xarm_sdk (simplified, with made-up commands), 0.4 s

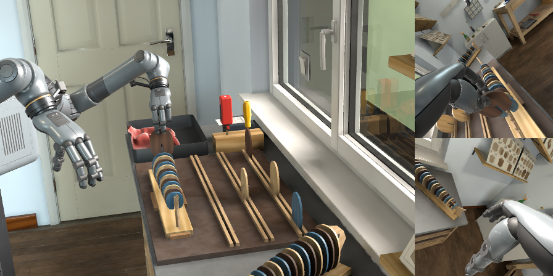R 605 -134 1208, 0 0 -100, 100 0 0, 96, tips 17 -13 122, 29 106 123, 6 107 125, -18 107 121. L 236 530 1032, 12 -9 -99, -71 69 -15, 0, tips 16 -41 123, 24 -57 124, 6 -56 124, -14 -43 56. Base. Camera 1608 -946 1727, -58 73 -34, 79 61 -5
right.set_servo_cartesian([605.0, -134.1, 1208.5, -179.9, 0.0, 90.0])
right.set_gripper_position(850)
right.move_thumb(16.8, -12.7, 121.9)
right.move_index(29.1, 106.0, 123.5)
right.move_middle(5.6, 107.0, 124.6)
right.move_ring(-18.0, 106.8, 121.1)
left.set_servo_cartesian([236.3, 530.1, 1031.6, -171.7, 1.2, -134.3])
left.set_gripper_position(0)
left.move_thumb(16.3, -40.7, 123.1)
left.move_index(24.4, -57.3, 124.2)
left.move_middle(5.6, -55.7, 124.5)
left.move_ring(-13.5, -42.7, 56.4)
base.move(0.0, 0.0, 0.0)

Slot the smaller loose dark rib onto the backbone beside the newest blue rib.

right.set_servo_cartesian([604.8, -134.5, 1208.6, -180.0, 0.0, 90.0])
left.set_servo_cartesian([235.6, 530.3, 1029.4, -171.3, 0.2, -135.3])
left.move_thumb(22.3, -76.8, 103.1)
left.move_index(22.4, -38.1, 115.4)
left.move_middle(5.6, -36.7, 113.5)
left.move_ring(-13.4, -42.7, 56.3)
base.move(0.0, 0.1, 0.0)
